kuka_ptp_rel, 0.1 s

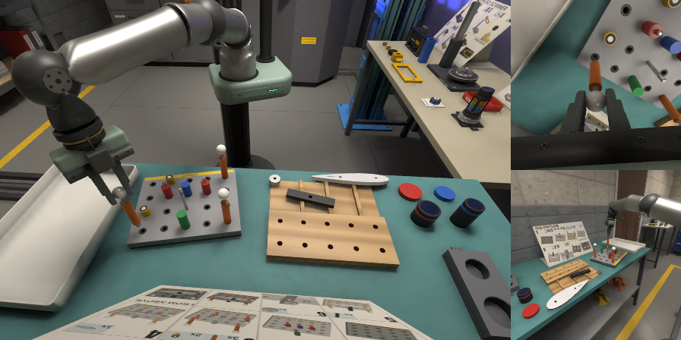R joints 18 69 -57 39 61 85 -79, 662 -383 162, 15 8 -98, -48 88 0, 23. Torso joints 505. Base. Camera 1044 -209 538, -69 19 -70, 27 96 -1

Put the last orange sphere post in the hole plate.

PTP_REL {A1 -0.20, A2 0.14, A3 0.12, A4 0.54, A5 0.01, A6 -0.47, A7 -0.27}
GRIP(0.3)
